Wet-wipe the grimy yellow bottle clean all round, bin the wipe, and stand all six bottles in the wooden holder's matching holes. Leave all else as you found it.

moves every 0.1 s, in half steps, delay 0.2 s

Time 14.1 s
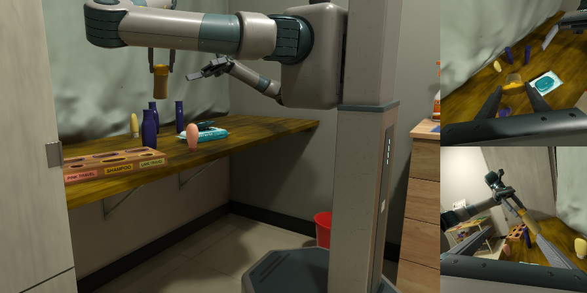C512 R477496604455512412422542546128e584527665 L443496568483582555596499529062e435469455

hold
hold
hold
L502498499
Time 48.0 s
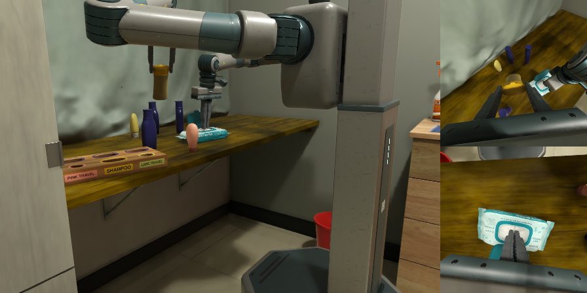C512 R482556595491599510425500433004e540479654 L443497569483582555596500530062e435468454

R502490501
R504482501
R504468501
R504460501
R502460501
R502466499
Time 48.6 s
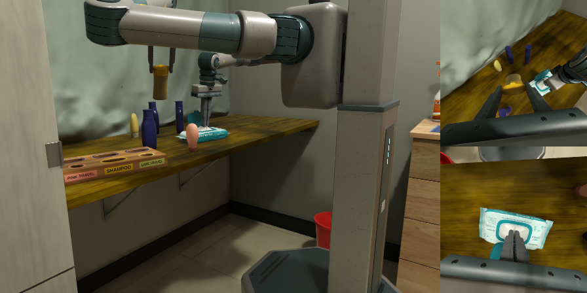C512 R482554595491599510425500433004e540477654 L443497569483582555596500529062e435468454

hold
hold
hold
hold
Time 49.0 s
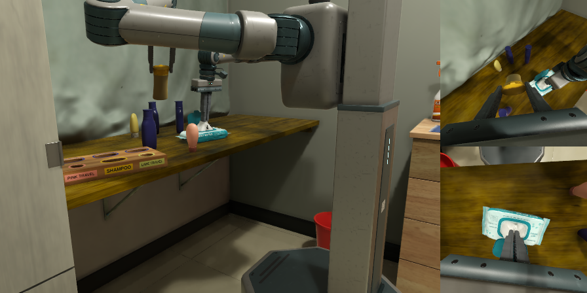C512 R482549595491599510425500433004e541474655 L443497569483582555596500529062e435468454

R502488501
R502474501
R502454501
R504434501
R502416501
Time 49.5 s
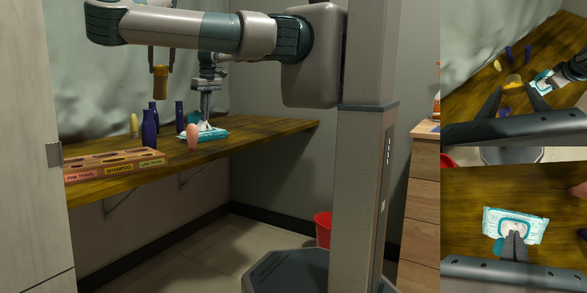C512 R482547595491599510425500433004e541473654 L443497569483582555596500530062e435468454

R502404501
R501396502496504499500e512438501
R502394507490512499500e519442505
R501392513478522498500
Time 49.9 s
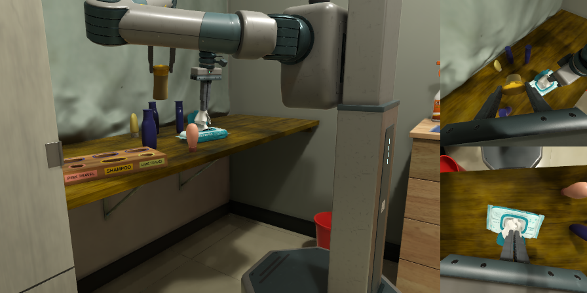C512 R482535595491599510425500433004e541466654 L443497569483582555596500529062e435468454

R499392518468534497500
R497390528456546494500 L511494507502502501500
R494388531450554495500 L519492515504506499500
R491386535444558493500 L541486534511512497500
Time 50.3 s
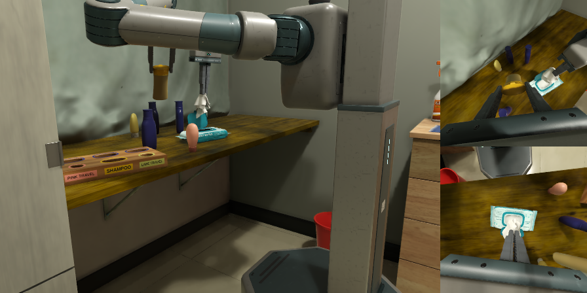C512 R482518596493600501419495442004e546458657 L443497569483582555596500530062e435468454

R491386535441560495500 L562480554520520495500
R488384536441562495500 L587470575529530491500
R488384538441562495500e559502535 L604464590534536490500
R488390536446558494500 L608462591534536488500
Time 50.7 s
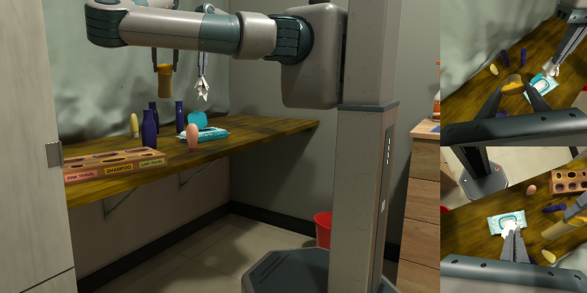C512 R480500602493596474405485473004e555457663 L448495573488580559597497524062e434469457

R489400534452552495500 L602464583532534490500
R491420527462540496500 L580470565525526492500
R493442519471528499500 L556478544518518494500
R495464509484518500500 L533486523511510497500
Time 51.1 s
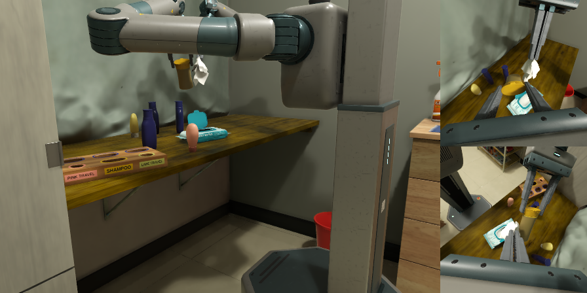C512 R478483608483585450401486510004e564457668 L464490588505568573599489504062e433473464

hold
hold
hold
hold
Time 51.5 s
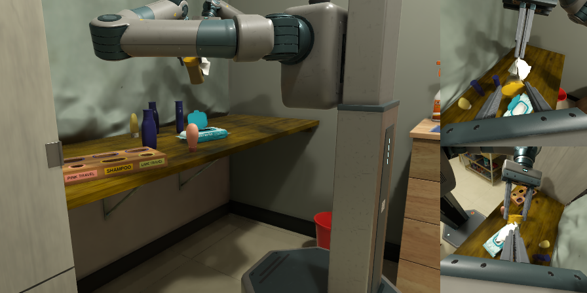C512 R477475610477578442404489524004e567457670 L471488594512562577599487495062e432476468

hold
hold
L502498501
hold
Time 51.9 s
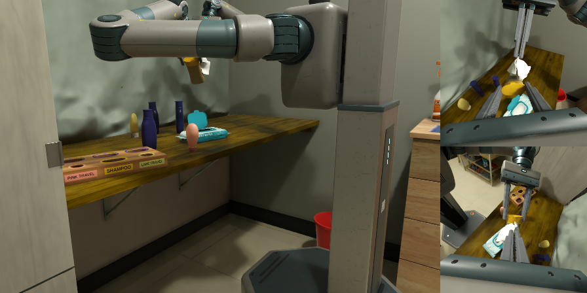C512 R477475610476578442404489525004e567457670 L471487594513562578599487495062e432476468

hold
L504498501
hold
R502500499 L502500499
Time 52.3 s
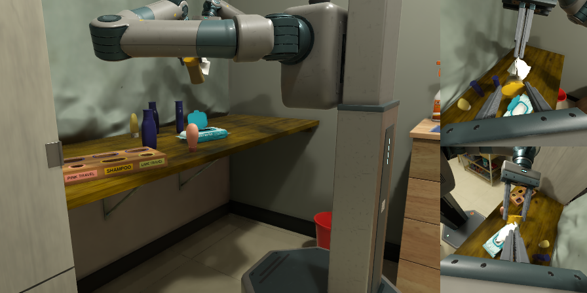C512 R477475610476578442404489525004e567457670 L471488594512562578599487495062e432476469

R503504495 L503504495
R505512491 L505510491
R506520485 L506518487
R507528481 L505526481
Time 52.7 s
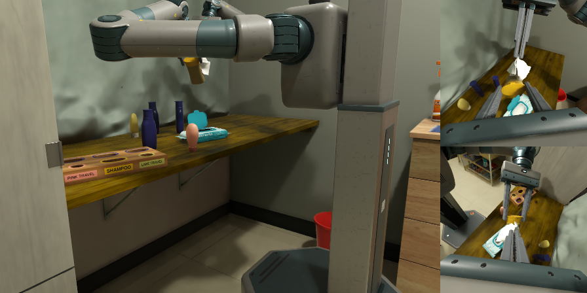C512 R477475610476578442404489525004e567457670 L471488594512562578599487495062e432476469

R509536475 L507536475
R510546470 L509546467
R510554463 L510552463
R510558461 L512558462
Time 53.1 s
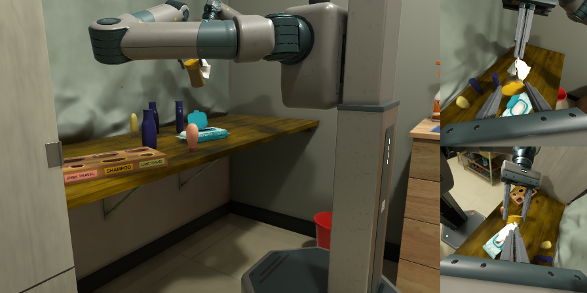C512 R477480607476578442404489525004e568459671 L472492591512562578599487495062e433479465

R511560459e503528505 L511560459
R511560459 L513562460
R513560460 L513562460e513530445
R513560460 L511560459
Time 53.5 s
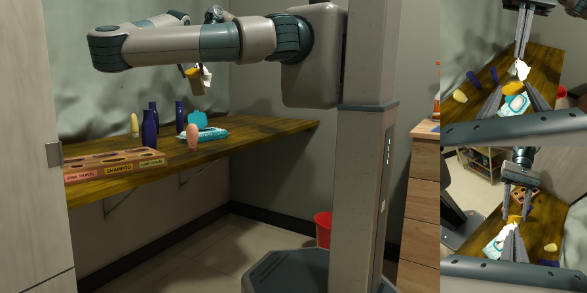C512 R479489601476578442404489525004e568464672 L473501585512562578599487495062e434484458

R512558464 L510556463
R509550467 L509550467
R510542472 L510542472
R508532477 L508532477
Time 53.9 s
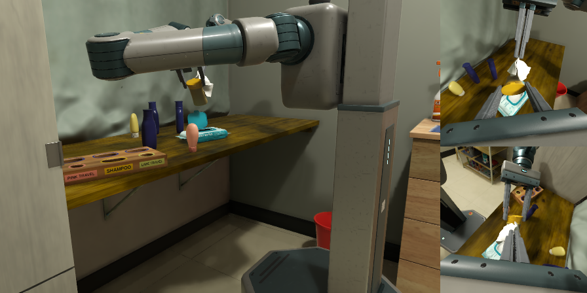C512 R480499595476578442404489525004e569469672 L475511579512562578599487495062e436489450

R507522483 L507522483
R505516489 L505514489
hold
hold
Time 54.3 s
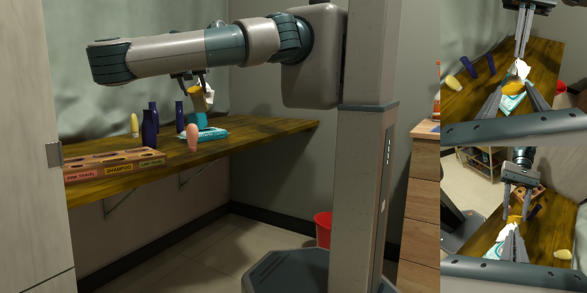C512 R481505591476578442404489525004e568472672 L476518575512562578599487495062e438492445

hold
hold
hold
L497498495
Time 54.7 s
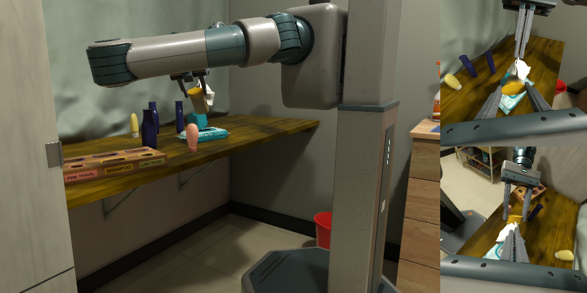C512 R481507590476578442404489525004e568473672 L476519574512562578599487495062e439492444

L490498491502498501500
L479496484502496501500
L471496476500492500500
L461494469500490500500
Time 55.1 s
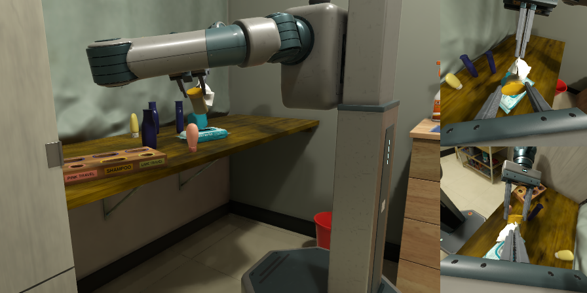C512 R481507590476578442404489525004e568473672 L475519573512562578599487495062e439492443

R502500501502498501500 L454494463500488500500
R504504501508492500500 L448488461502486501500
R506510500514484502500 L446484463500484500500
R508520500526470503500 L443476466500484500500
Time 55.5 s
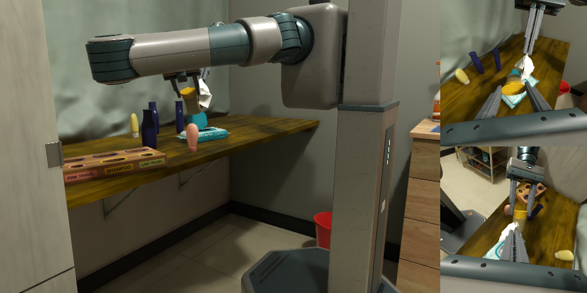C512 R481507591477578443404489524004e568473672 L468518568508562578599487501062e442491436

R510530501536460504500 L442468470500484500500
R512538503547452504500 L441462472502484501500
R512540503552446506500e440456463 L445460475502482501500
R511542505554442506500 L454466479502484501500
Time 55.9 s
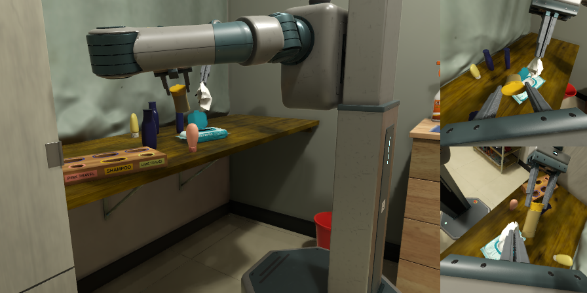C512 R482510591484586451401485506004e563470670 L459515563501562579599487509062e445488428

R511540507556440507500 L463472484500488500500
R511540507557442505500 L476480489
R508538508557442505500 L487486494499496502500
R509536506552446506500
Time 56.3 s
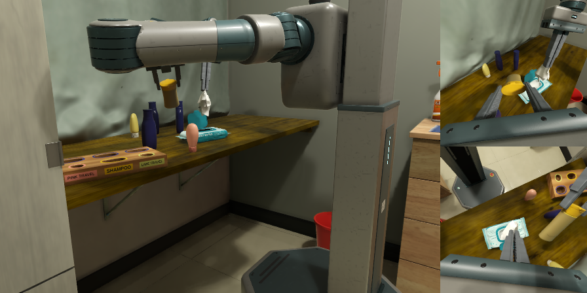C512 R483517591493597476406485470004e554464664 L451510559495562579598486517062e447485424

R507530506547452504500
R505522505536462504500
R503514505526472503500
L504498501
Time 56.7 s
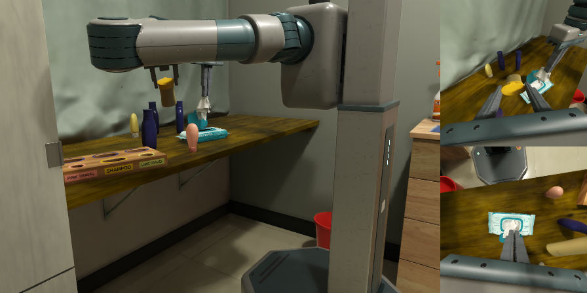C512 R484523592493600502420496441004e545458656 L449509559493562578597487519062e448484423

hold
R504500501502498501500
hold
hold
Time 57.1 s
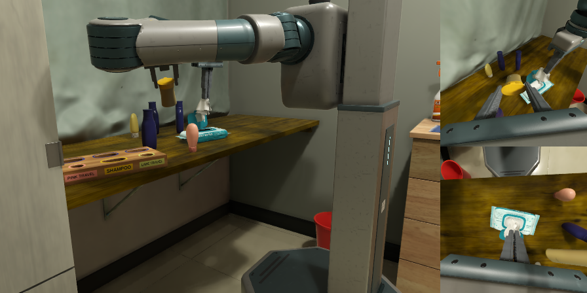C512 R484525593492599510425500433004e542457653 L450509559493562578597487519062e448484423

hold
hold
hold
hold
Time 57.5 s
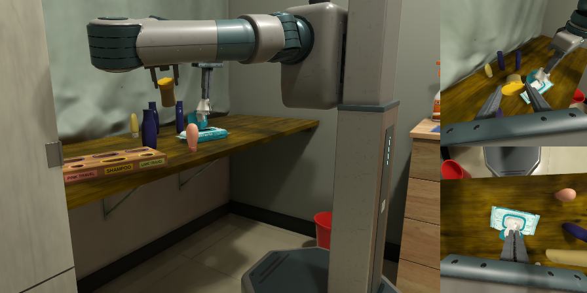C512 R484525593492599510426500433004e542457653 L450509559493562578597487519062e448484423

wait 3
R502496501 L504496501
R501488502496506501500 L508494508500502500500
R500478508488512499500 L516490519500504500500
R498458516476524498500 L525482538502508501500
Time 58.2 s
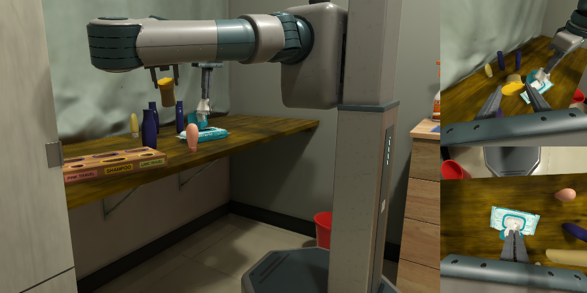C512 R484525593492599510425500433004e542457653 L450509559493562578597487519062e448484423

R495440526466536497500 L537474554502510501500e468498566
R494422531455548496500 L547466571502514501500e459498582
R490408537449554497500 L555460581500516500500e455492600
R488400538445558496500 L560458586501518498500
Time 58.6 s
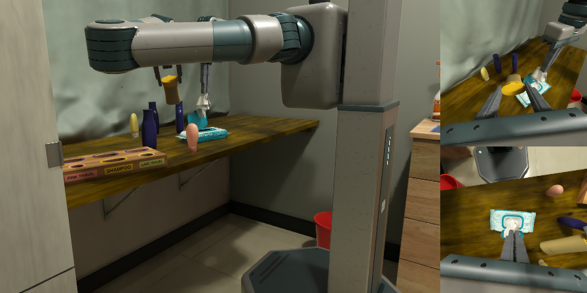C512 R483518595494600498417493445004e546457657 L453506565497562579598487514062e444484429

R485394540443560495500e562502539 L561458589502518499500
R485392540441560495500 L559460588502518501500
R483392541443560495500 L558460584502518501500
R483398539447556496500 L553464574502516501500
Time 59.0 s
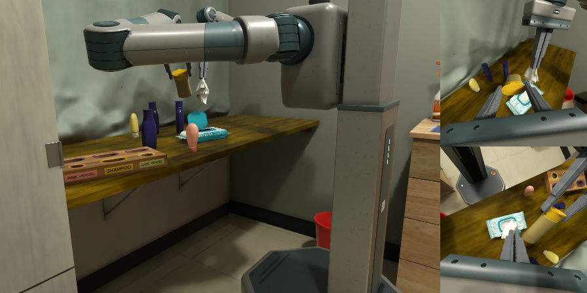C512 R481503601491595470404484478004e556457664 L462500579505562579599486505062e437483446

R486408538452550495500 L544468561502514501500
R488428528462540496500 L530476543
R492446521472530497500 L520484526
hold
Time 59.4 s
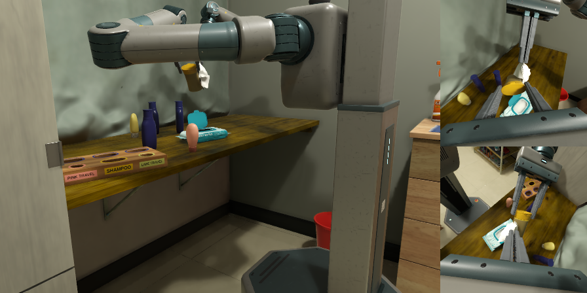C512 R478487608481583448402486513003e565458669 L470495591512561578599486496062e433481462

R499484504
hold
L502498501
L502498501500502500500
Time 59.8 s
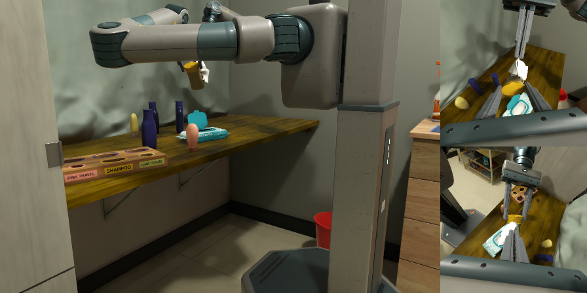C512 R477482610477578442404489524003e569459671 L471494593512561578599487495062e432481467

hold
hold
hold
hold
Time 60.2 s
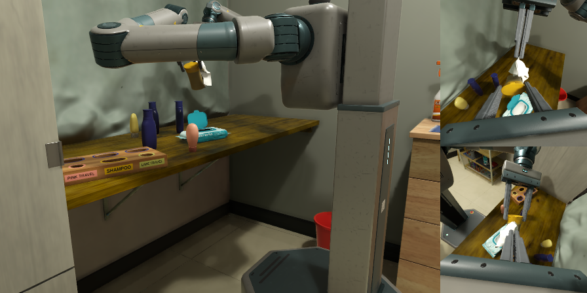C512 R477482610477578442404489524003e569459671 L471494594513561578599487494062e432481467

hold
hold
hold
hold
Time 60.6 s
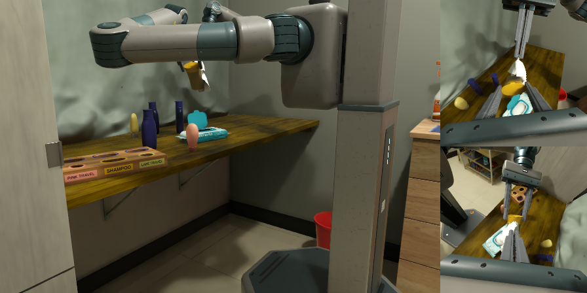C512 R477482610477578442404489524003e569459671 L471494594513561578599487494062e432481467

hold
hold
hold
hold
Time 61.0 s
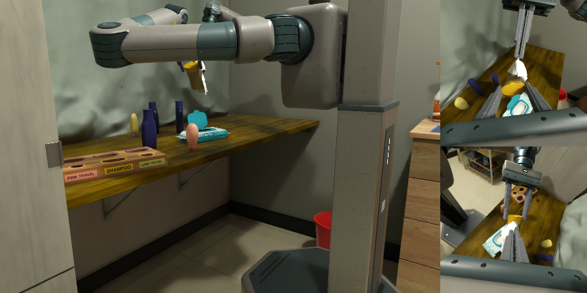C512 R477482610477578442404489524003e569459671 L471494594513561578599487494062e432481467

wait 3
R502504494
R500514485
R497528474 L502496501
R493538463
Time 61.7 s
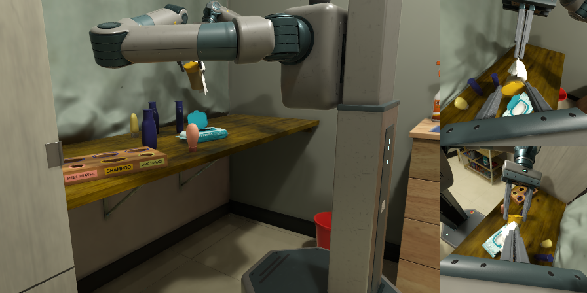C512 R477482610477578442404489524003e569459671 L471494593513561578599487494062e432481467

R492546459
R493546457
R495540464e488516497
R497530472498500501500
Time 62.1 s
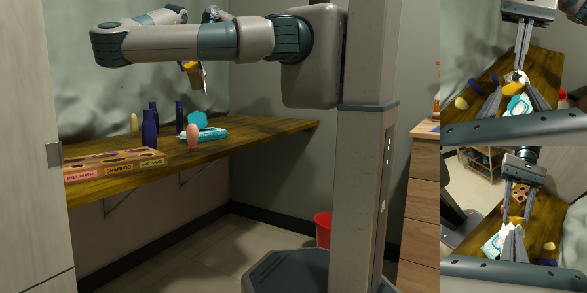C512 R475489604477578442404489524003e567462671 L471494594513561578599487494062e432480467

R498516483
hold
L504498501
R503500497
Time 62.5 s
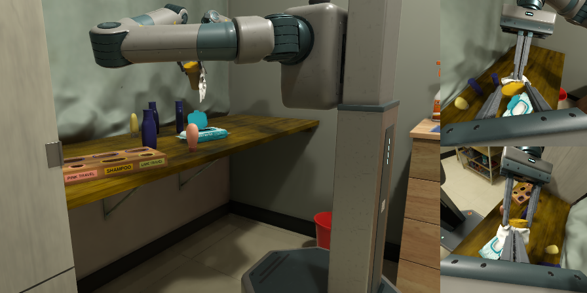C512 R475493600477578442404489524003e566464670 L471494594513562578599487494062e432480467

hold
hold
R502500499
R503504505 L504496501501496496500
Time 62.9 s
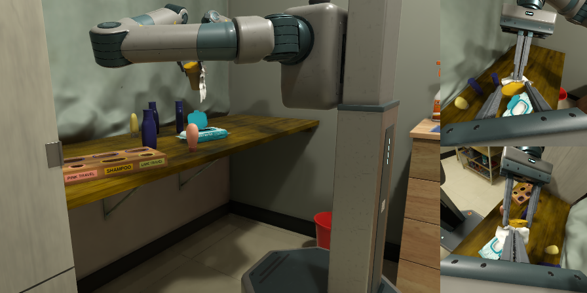C512 R475493600476578442404489524003e566464670 L471494594513562577599487494062e432480467

R507516519501502502500 L504496501500488485500
R514534541501504504500 L504496501498480477500
R521554568501504504500 L502494501496474468500
R523564583501504504500 L504494501495470464500
